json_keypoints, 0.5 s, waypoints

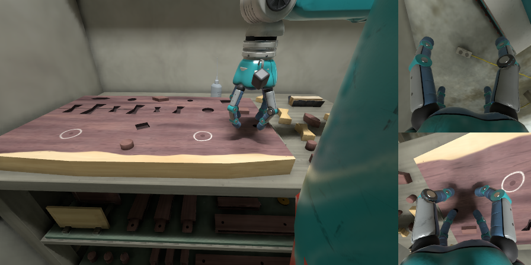R 249 -404 883, -1 -1 -100, 94 -34 -1, 53, tips 0 -33 123, 33 0 123, 0 34 123, -33 0 123. L 45 375 379, 0 0 -100, 0 -100 0, 126, tips 0 73 123, 73 0 123, 0 -73 123, -73 0 123. Base. Head -52 30. Camera 132 -71 1041, 53 -68 -50, -79 -61 0
{"right": {"points": [250.3, -402.2, 1002.6, 214.3, -391.1, 882.9, 283.3, -416.1, 882.3], "thumb": [0.0, -33.2, 123.2], "index": [33.1, 0.0, 123.0], "middle": [0.0, 33.6, 122.9], "ring": [-33.1, 0.0, 122.9]}, "left": {"points": [44.7, 375.0, 498.5, 44.6, 301.9, 378.6, 45.0, 448.0, 378.4], "thumb": [0.0, 72.7, 123.1], "index": [72.8, 0.0, 123.1], "middle": [0.0, -72.8, 123.1], "ring": [-72.8, 0.0, 123.1]}, "base": [0.0, 0.0, 0.000], "head": [-0.909, 0.527]}

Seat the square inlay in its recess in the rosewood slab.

{"right": {"points": [176.8, -480.2, 1002.0, 143.0, -463.6, 882.3, 206.7, -499.1, 881.7], "thumb": [0.0, -33.5, 122.8], "index": [33.4, 0.0, 123.0], "middle": [0.0, 33.5, 122.9], "ring": [-33.2, 0.0, 123.0]}, "left": {"points": [44.6, 374.9, 498.4, 44.3, 301.7, 378.5, 44.7, 447.8, 378.3]}, "base": [0.0, -0.1, 0.001]}
